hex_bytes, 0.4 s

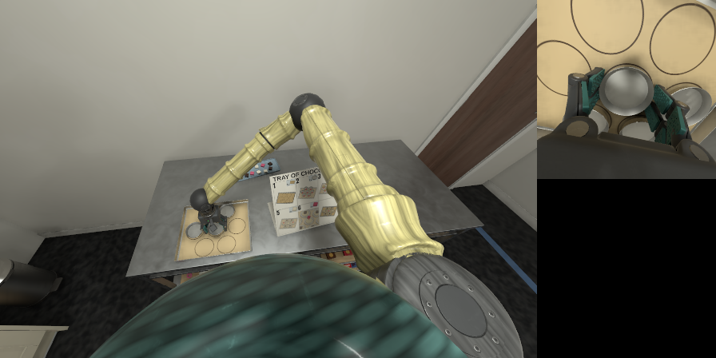R -250 795 372, -1 100 0, -99 -1 -14, 77. Base. Head -20 50. Camera 1627, 0 77 64, 100 0 0

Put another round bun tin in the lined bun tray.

8057FE8038008008002E0800800800800800
